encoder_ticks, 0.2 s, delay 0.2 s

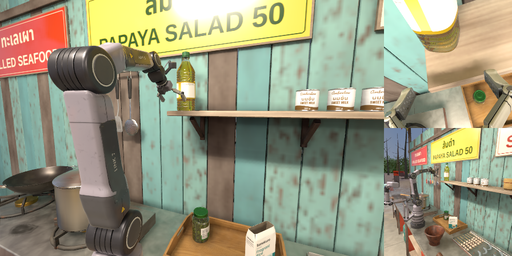R joints -55 -14 93 -13 49 16, 238 281 664, 59 55 -59, 68 -73 0, 92. Camera 17 -415 630, 40 91 -11, 92 -40 0
1421,1884,3106,1900,2608,2226,92

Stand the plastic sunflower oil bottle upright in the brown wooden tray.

1348,2003,2832,1782,2770,2335,92
